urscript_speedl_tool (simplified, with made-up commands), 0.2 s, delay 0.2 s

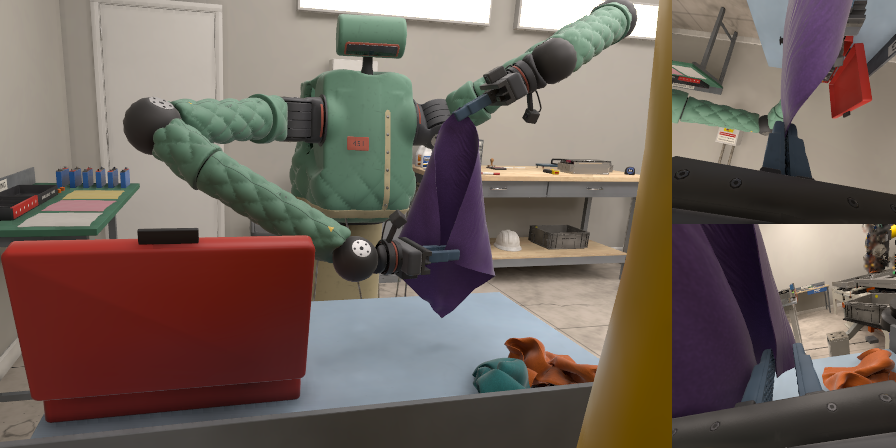R 244 284 998, 95 0 33, 33 0 -95, 22. L 253 2 1045, -85 53 -3, 4 1 -100, 2. Base. Camera 504, 1 22 97, 100 -4 0

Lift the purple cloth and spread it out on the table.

right: speedl(in_tool([-0.003, 0.000, 0.001, 0.00, 0.00, 0.00]), a=5)
right: rq_move(252)
left: speedl(in_tool([0.000, 0.000, 0.000, 0.00, 0.00, 0.00]), a=5)
left: rq_move(254)
set_base([0.000, 0.000, 0.00])
